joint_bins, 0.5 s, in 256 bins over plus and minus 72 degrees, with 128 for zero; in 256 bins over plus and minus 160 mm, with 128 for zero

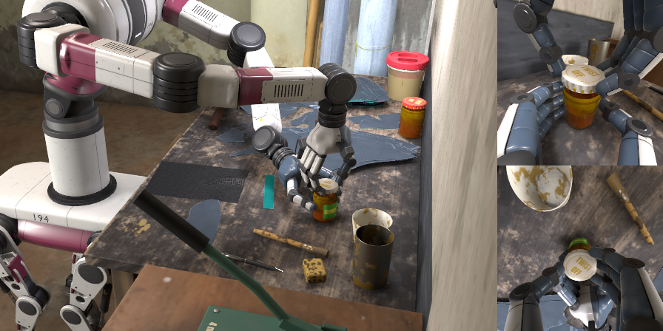R joints 106 18 90 51 87 86 -5, 757 -176 93, 0 -1 -100, -80 -61 0, 46, tips 0 -32 144, 23 22 145, 0 32 147, -23 23 146. L joints 93 2 63 64 137 -30 -133, 753 -171 40, 70 -68 -21, -70 -72 0, 47, tips 0 34 144, 23 -30 146, 0 -30 146, -23 -30 147. Torso joints 104. Camera 883 -1345 771, -22 85 -48, 97 26 1

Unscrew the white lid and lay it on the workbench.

132 129 129 130 129 132 128 64 128 128 128 128 128 128 128 128 128 128 128 128 128 128 128 128 128 128 128 102 128 150 134 128 115 131 128 115 131 128 114 131 128
